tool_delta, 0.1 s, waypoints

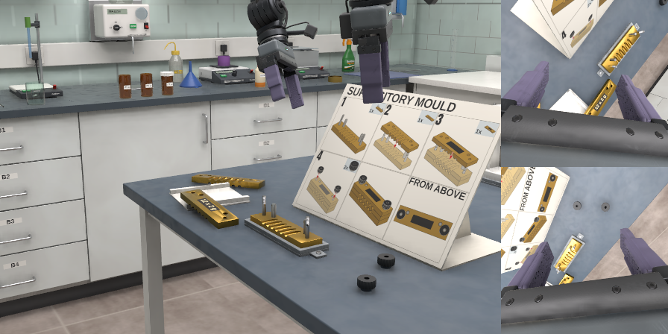R 192 122 959, 13 99 7, -29 10 -95, 94. L 82 201 1382, 22 88 -42, -45 -29 -84, 94. Base. Camera 438, 0 25 97, 100 0 0

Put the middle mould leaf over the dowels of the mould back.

R500500500 L434467529499523498500
